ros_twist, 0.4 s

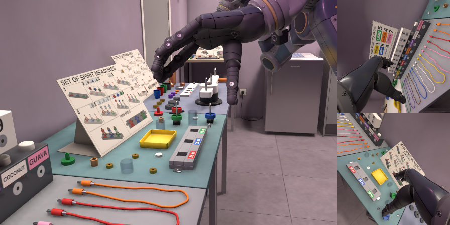R 351 -435 336, 0 0 -100, 100 0 0, 96, tips 15 -12 123, 21 106 124, 4 106 125, -13 107 122, -28 104 102. L 542 238 348, 47 40 -78, -84 48 -26, 96, tips 15 12 123, 21 -106 124, 4 -106 125, -13 -107 122, -28 -104 102. Base. Camera 636 703 447, -11 -95 -28, -99 12 -4

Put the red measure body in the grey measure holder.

right_twist: {linear: {x: 0.000, y: 0.001, z: 0.000}, angular: {x: 0.00, y: 0.00, z: 0.00}}
right_gripper: {position: 0.096}
right_thumb: {thumb_x: 0.000, thumb_y: 0.000, thumb_z: 0.000}
right_index: {index_x: 0.000, index_y: 0.000, index_z: 0.000}
right_middle: {middle_x: 0.000, middle_y: 0.000, middle_z: 0.000}
right_ring: {ring_x: 0.000, ring_y: 0.000, ring_z: 0.000}
right_little: {little_x: 0.000, little_y: 0.000, little_z: 0.000}
left_twist: {linear: {x: -0.079, y: 0.058, z: -0.155}, angular: {x: -0.06, y: 0.43, z: -0.20}}
left_gripper: {position: 0.096}
left_thumb: {thumb_x: 0.000, thumb_y: 0.000, thumb_z: 0.000}
left_index: {index_x: 0.000, index_y: 0.000, index_z: 0.000}
left_middle: {middle_x: 0.000, middle_y: 0.000, middle_z: 0.000}
left_ring: {ring_x: 0.000, ring_y: 0.000, ring_z: 0.000}
left_little: {little_x: 0.000, little_y: 0.000, little_z: 0.000}
cmd_vel: {linear: {x: 0.000, y: 0.000}, angular: {z: 0.000}}
